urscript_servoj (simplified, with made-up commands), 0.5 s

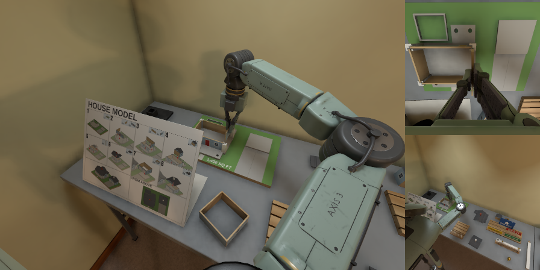R joints 27 102 -84 86 -78 96 61, 763 163 882, 0 0 -100, -2 -100 0, 3. Torso joints 582. Base. Camera 232 35 1318, 67 31 -67, 42 -91 0
servoj([0.4735, 1.7872, -1.4737, 1.4960, -1.3604, 1.6808, 1.0676])
rq_move(249)
set_torso([0.582])
set_base([0.000, 0.000, 0.0000])

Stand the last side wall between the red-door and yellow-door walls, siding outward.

servoj([0.4777, 1.7676, -1.4766, 1.5098, -1.3784, 1.6745, 1.0658])
rq_move(255)
set_torso([0.580])
set_base([0.000, 0.000, -0.0001])
